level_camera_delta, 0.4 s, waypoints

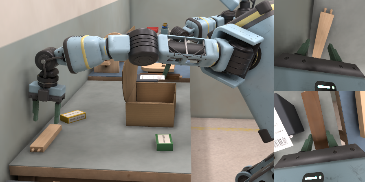R 134 488 1984, -33 94 6, 19 0 98, 44. L -311 473 1312, -11 99 2, 99 11 -13, 61. Base. Camera 548, 0 28 96, 100 1 0

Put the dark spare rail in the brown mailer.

R514420453500473499490 L500500500 B500500500
